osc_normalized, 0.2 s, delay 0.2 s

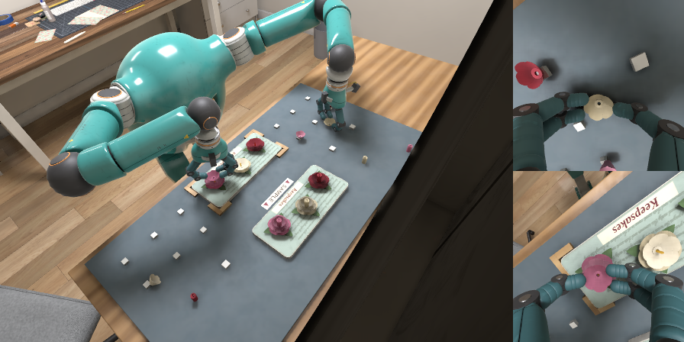R 425 -128 53, -11 -3 -99, 39 92 -7, 27, tips 0 -24 129, 12 17 130, -12 22 130. L 483 294 17, -3 1 -100, 93 -35 -3, 31, tips 0 26 130, 12 -20 130, -12 -24 131. Base. Camera 947 -353 715, -52 37 -77, 65 76 -7

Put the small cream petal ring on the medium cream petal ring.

[-0.001, -0.002, -0.006, 0.000, 0.000, 0.000, 0.62, 0.000, 0.000, 0.000, 0.000, 0.000, 0.000, 0.000, 0.000, 0.000, 0.000, 0.000, 0.000, 0.000, 0.000, 0.000, 0.53, 0.000, -0.019, 0.000, 0.000, -0.022, 0.001, 0.000, 0.000, 0.000, 0.000, 0.000, 0.000]
